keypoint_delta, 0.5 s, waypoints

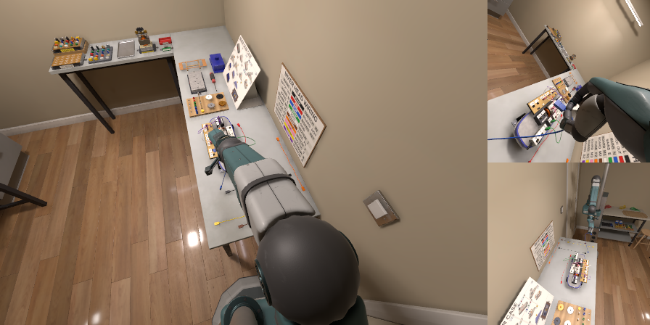R -87 603 443, 7 96 28, -50 -21 84, 0, tips 17 39 107, 19 51 109, 7 45 63. Base. Head 82 58. Camera 931, 0 85 53, 100 0 0

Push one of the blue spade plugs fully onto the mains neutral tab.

R500499500501501500501501500t502514491i503487490m500500500 B430504426
